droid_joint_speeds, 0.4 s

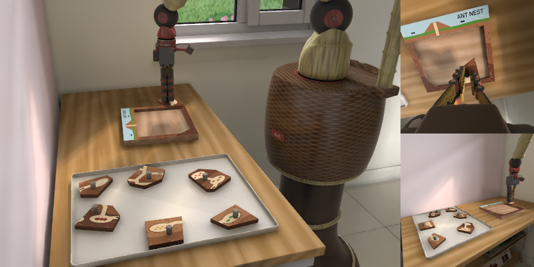R joints 40 20 33 96 2 31 -14, 444 -336 101, 1 1 -100, -45 -89 -1, 12. Torso joints 249. Base. Camera 1025 872 594, -46 -77 -44, -86 51 1

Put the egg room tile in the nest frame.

[0.15, 0.12, 0.03, -0.09, -0.04, -0.06, 0.02, 1.00, 0.000, 0.000, 0.000, 0.000]
